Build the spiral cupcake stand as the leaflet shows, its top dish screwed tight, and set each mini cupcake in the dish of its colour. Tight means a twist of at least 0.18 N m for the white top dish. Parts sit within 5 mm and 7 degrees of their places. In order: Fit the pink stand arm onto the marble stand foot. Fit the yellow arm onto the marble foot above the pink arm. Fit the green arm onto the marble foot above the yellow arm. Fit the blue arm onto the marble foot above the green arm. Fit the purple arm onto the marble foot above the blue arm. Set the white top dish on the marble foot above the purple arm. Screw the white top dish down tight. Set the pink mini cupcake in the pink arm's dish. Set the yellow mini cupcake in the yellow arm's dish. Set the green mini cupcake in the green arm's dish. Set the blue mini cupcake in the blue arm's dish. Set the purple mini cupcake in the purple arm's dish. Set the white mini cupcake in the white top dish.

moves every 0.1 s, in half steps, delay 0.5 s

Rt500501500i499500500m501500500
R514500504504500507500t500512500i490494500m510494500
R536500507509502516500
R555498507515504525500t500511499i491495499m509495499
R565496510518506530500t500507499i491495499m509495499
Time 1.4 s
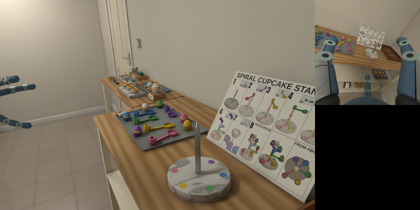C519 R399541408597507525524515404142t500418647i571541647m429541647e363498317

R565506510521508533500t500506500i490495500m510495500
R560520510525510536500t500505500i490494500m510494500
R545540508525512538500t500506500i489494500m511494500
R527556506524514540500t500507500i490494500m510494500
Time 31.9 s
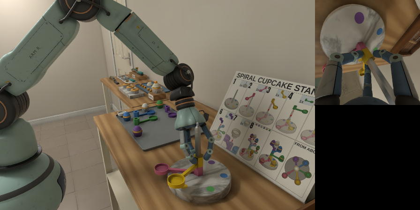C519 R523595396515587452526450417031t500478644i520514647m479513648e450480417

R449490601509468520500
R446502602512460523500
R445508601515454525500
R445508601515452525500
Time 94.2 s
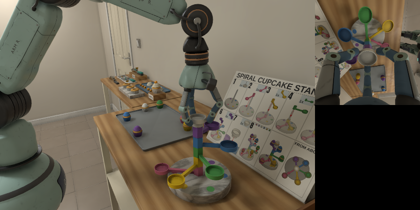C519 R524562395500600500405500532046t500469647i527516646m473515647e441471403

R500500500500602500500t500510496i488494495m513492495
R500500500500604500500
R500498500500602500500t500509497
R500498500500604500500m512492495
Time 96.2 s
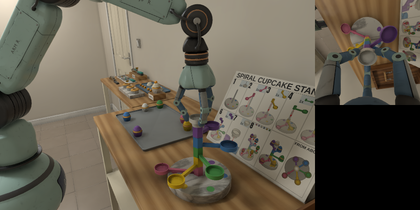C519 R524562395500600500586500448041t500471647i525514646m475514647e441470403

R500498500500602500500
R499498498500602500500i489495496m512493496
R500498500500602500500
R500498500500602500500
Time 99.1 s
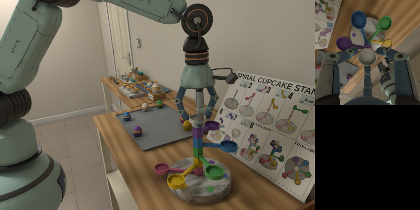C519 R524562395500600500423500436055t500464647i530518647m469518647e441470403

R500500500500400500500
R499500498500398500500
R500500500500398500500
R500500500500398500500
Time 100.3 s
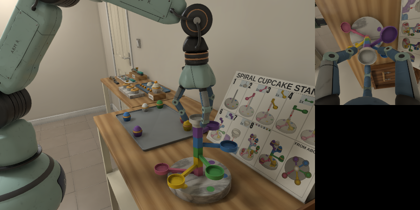C519 R524562395500600500599500489056t500464647i531518647m469518647e441470403

R500500500500400500500
R500500500500398500500
R500500500500398500500
R500500500500396500500
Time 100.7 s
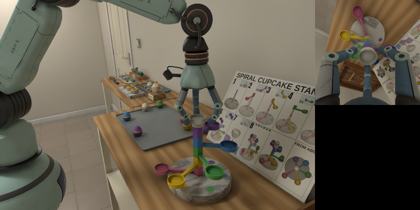C519 R524562395500600500579500561056t500464647i531518647m469518647e441471403

R500500500500398500500
R500500500499400498500
R500500500499400498500
R500500500500398500500
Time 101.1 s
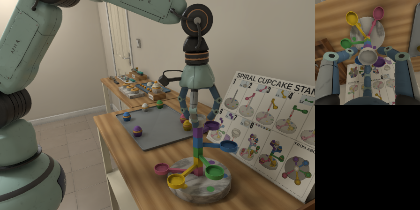C519 R524562395500600500513500599056t500464647i531518647m469518647e441471403

R500500500500396500500
R500500500500404500500
R500500500500442500500
hold
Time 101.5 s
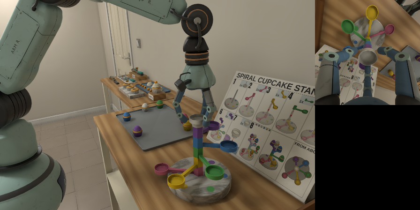C519 R524562395500600500441500581056t500464647i531518647m469518647e441471403

hold
hold
hold
hold
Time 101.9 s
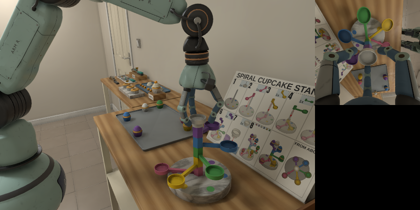C519 R524562395500600500404500529056t500464647i531518647m469518647e441471403

hold
R500502500
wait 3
R500500500500502500500t500506500i495497500m504497500
R500500500500506500500
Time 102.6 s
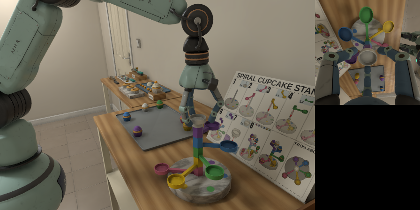C519 R524562395500600500404500528056t500464647i531518647m469518647e441471403

R500500500500506500500t500506500m504497500
R500500500500504500500t500506500i495497500m504498500
R500500500500506500500t500505500i495497500m505498500
R500500500500514500500t500501500i499499500m501500500
R500500500500546500500t500504498i495497498m505497498
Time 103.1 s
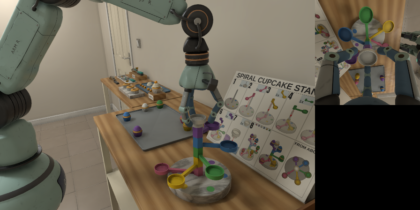C519 R524562395500600500405500530049t500469647i528516647m471516647e441471403

R500500500500582500500t500507497i490495496m509494496
R500500500500600500500t500510496i487494494m511492495
R500498500500602500500i488494495
R500498500500602500500
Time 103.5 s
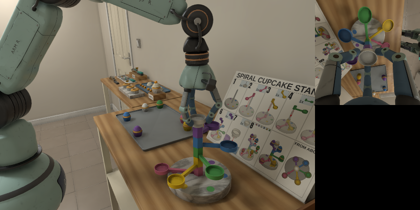C519 R524562395500600500407500536043t500472647i526515647m473516647e441471403

R500498500500602500500
R501498502500602500500
R503498501500604500500
R502498499501602502500
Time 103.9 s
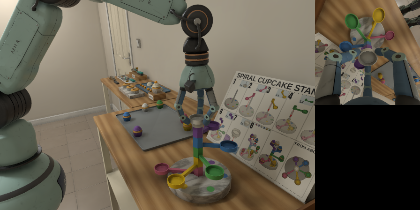C519 R524562395500600500451500587041t500473646i525514647m475515646e441471403

R502498499501602502500
R502498499500604500500
R502498499500604500500
R502498499500604500500i487495495m508493497
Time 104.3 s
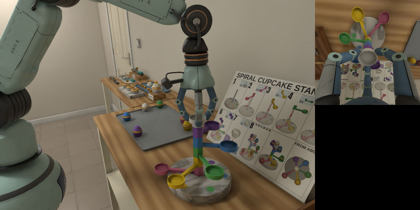C519 R523563395500600500526500596041t500472646i525514647m475515646e441471403

R502498499500604500500
R502498499500602500500
R502498499500602500500
R501498497500602500500
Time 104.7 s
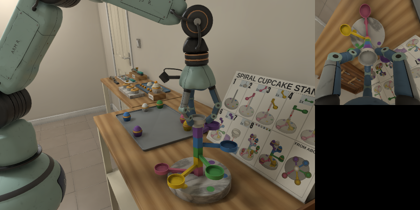C519 R523563395500600500587500550041t500472646i525514647m475515646e441471403

R501498497500604500500
R501498497498604501500
R501498497498602501500
R501498497500602500500
